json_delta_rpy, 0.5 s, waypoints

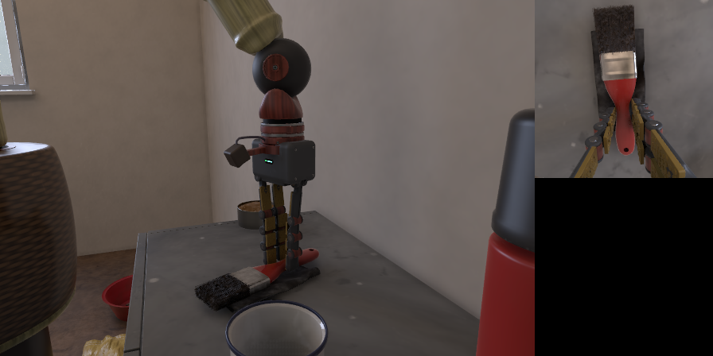R 188 -604 37, 0 1 -100, 39 92 1, 25. Camera -284 -832 272, 86 46 -21, 47 -88 -3

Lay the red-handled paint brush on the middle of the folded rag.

{"arm": {"position": {"x": -0.2, "y": -0.2, "z": -12.8}, "rotation": {"roll": 0.0, "pitch": 0.0, "yaw": -0.4}, "grip": 0.00}}
